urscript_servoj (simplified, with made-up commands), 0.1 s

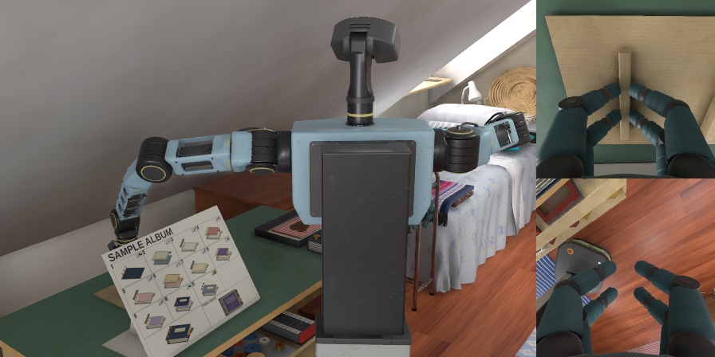R joints 93 47 -115 99 -92 67 -63, 473 -213 141, 0 0 -100, 42 -91 0, 20, tips 19 -18 131, 19 18 131, -19 18 131, -19 -18 131. L joints 60 90 -114 66 -60 42 -73, 240 660 23, 0 -1 -100, 82 -57 0, 4, tips 19 9 130, 19 -11 131, -19 -11 130, -19 9 130. Torso joints 794. Base. Camera -1360 99 850, 95 8 -29, 8 -100 -3
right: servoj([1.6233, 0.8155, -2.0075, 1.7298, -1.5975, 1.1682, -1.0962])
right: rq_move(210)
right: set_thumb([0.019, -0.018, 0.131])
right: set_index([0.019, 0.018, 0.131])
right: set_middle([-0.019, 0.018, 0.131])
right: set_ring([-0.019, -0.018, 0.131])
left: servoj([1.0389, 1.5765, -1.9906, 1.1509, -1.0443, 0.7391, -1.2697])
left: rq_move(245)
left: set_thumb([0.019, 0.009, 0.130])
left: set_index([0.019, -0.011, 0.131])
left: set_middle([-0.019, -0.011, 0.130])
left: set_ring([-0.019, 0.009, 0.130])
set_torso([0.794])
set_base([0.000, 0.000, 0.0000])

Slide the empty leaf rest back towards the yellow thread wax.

right: servoj([1.6238, 0.8142, -2.0074, 1.7297, -1.5976, 1.1691, -1.0949])
right: rq_move(209)
left: servoj([0.9729, 1.5852, -2.0442, 1.0440, -0.8188, 0.7203, -1.5031])
left: rq_move(255)
left: set_thumb([0.019, -0.027, 0.100])
left: set_index([0.019, 0.038, 0.079])
left: set_middle([-0.019, 0.037, 0.080])
left: set_ring([-0.019, -0.037, 0.079])
set_base([0.000, 0.000, -0.0001])
